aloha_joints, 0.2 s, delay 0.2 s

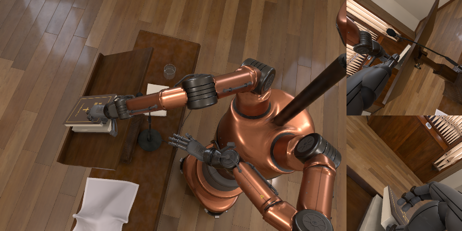R joints -17 60 -55 88 -3 4 48, 603 -391 1325, 12 -4 -99, 64 -76 11, 32, tips 13 17 104, 20 62 105, 5 62 105, -8 34 56. L joints 23 52 54 137 -144 31 78, 364 -84 1370, 19 -18 -96, -41 88 -25, 26, tips 47 -87 62, 23 -122 80, 3 -129 86, -15 -121 81. Torso joints 538. Camera 637 95 2467, -25 -28 -93, -85 53 7
[0.404, 0.909, 0.939, 2.386, -2.517, 0.534, 1.368, 0.32, 0.047, -0.087, 0.062, 0.023, -0.122, 0.080, 0.003, -0.129, 0.086, -0.015, -0.121, 0.081, -0.292, 1.040, -0.956, 1.536, -0.057, 0.077, 0.837, 0.40, 0.013, 0.017, 0.104, 0.020, 0.062, 0.105, 0.005, 0.062, 0.105, -0.008, 0.034, 0.056, 0.538]

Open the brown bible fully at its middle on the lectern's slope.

[0.398, 0.911, 0.935, 2.379, -2.513, 0.532, 1.366, 0.32, 0.046, -0.087, 0.063, 0.023, -0.122, 0.080, 0.003, -0.129, 0.086, -0.015, -0.122, 0.081, -0.291, 1.031, -0.998, 1.508, -0.017, 0.105, 0.881, 0.20, 0.015, 0.030, 0.102, 0.020, 0.062, 0.105, 0.005, 0.062, 0.105, -0.008, 0.034, 0.056, 0.538]
